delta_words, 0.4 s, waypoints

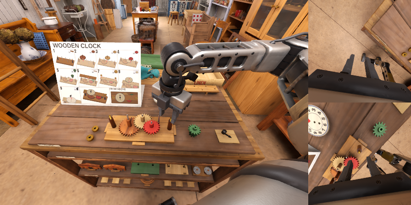R 48 330 263, 0 100 0, 75 0 -66, 42. L -505 278 112, 0 100 0, 91 0 42, 32. Base. Head -23 45. Camera 466, 0 71 71, 100 0 0

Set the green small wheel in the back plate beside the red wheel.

R right 109 down 16 near 6 cw 6 L right 0 B500500500 E501500
